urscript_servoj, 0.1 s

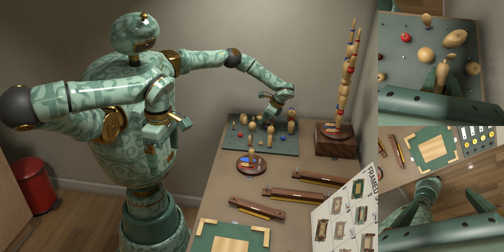R joints 6 127 26 131 164 -99 77, 299 -288 407, 0 0 -100, -1 -100 0, 110. L joints 87 54 -118 58 -110 105 -35, 407 512 59, -49 5 -87, 7 100 1, 23. Torso joints 356. Base. Camera 665 -896 953, -36 76 -54, 92 38 -7
servoj([0.1061, 2.2193, 0.4461, 2.2819, 2.8603, -1.7259, 1.3460]) # right
rq_move(0) # right
servoj([1.5161, 0.9366, -2.0548, 1.0093, -1.9172, 1.8292, -0.6143]) # left
rq_move(202) # left
set_torso([0.356])
set_base([0.000, 0.000, 0.0000])

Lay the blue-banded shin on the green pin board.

servoj([0.1042, 2.2201, 0.4468, 2.2810, 2.8595, -1.7249, 1.3454]) # right
servoj([1.5656, 0.9586, -2.0696, 1.0493, -1.9360, 1.8716, -0.6199]) # left
rq_move(255) # left
set_base([0.000, 0.000, -0.0003])
